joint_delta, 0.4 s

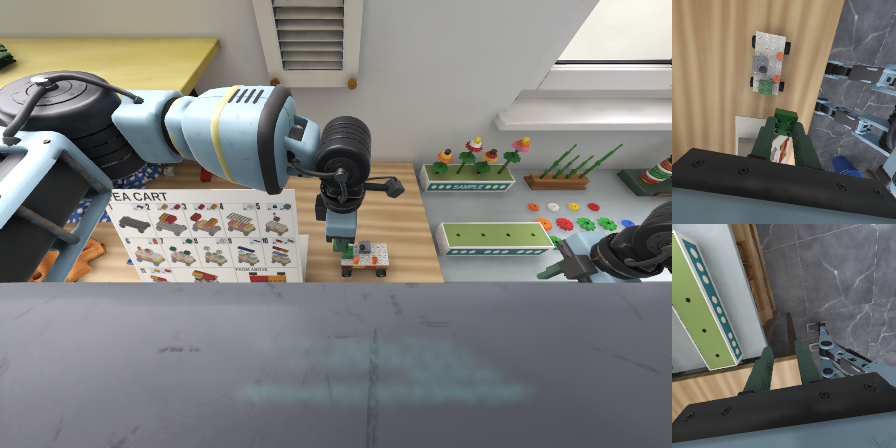R joints 108 100 -109 133 -101 79 -56, 262 -437 173, 0 1 -100, -100 -1 0, 30. L joints 105 13 -96 109 -88 84 2, 344 -11 220, -4 0 -100, -100 7 4, 25. Torso joints 492. Base. Head 0 57. Camera 117 0 622, 55 0 -84, 0 -100 0

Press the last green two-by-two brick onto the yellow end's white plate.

R500500500500500499500500 L451353471314454474494485 B500500500 E500499
